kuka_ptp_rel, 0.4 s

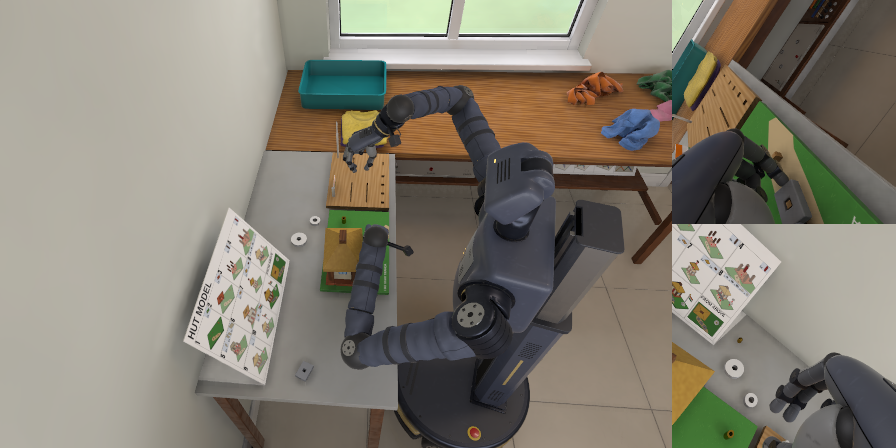R joints 112 57 -79 117 89 -84 44, 478 -192 313, 0 0 -100, 95 31 0, 21, tips 15 29 124, 24 64 125, 6 65 125, -10 40 66, -21 39 60. L joints 53 13 -69 112 52 -74 -8, 397 -112 31, 18 0 -98, -1 100 0, 24, tips 15 -20 124, 15 -73 125, 7 -44 66, -10 -42 59, -21 -41 53. Torso joints 573. Base. Camera 201 717 1187, 24 -59 -77, -94 -33 -4

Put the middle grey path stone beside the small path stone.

R: GRIP(20.0)
L: PTP_REL {A1 0.64, A2 -0.12, A3 0.46, A4 0.68, A5 0.55, A6 -0.91, A7 0.61}
L: GRIP(26.1)
L: SET_thumb({thumb_x -0.1, thumb_y 2.1, thumb_z -0.1})
